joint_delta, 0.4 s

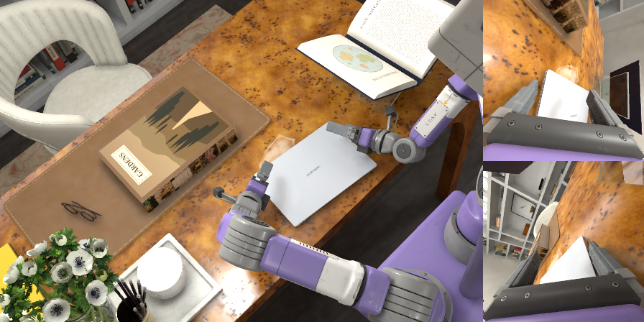R joints 49 69 27 122 147 65 5, 531 -184 61, 96 18 -23, -6 -64 -77, 94. L joints 22 59 9 96 87 29 86, 581 95 60, 51 -68 -53, -7 -64 76, 94. Torso joints 208. Camera -151 508 1458, 49 -25 -84, -66 -73 -17

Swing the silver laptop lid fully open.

R478522507422509469519500 L485523489452471505545500
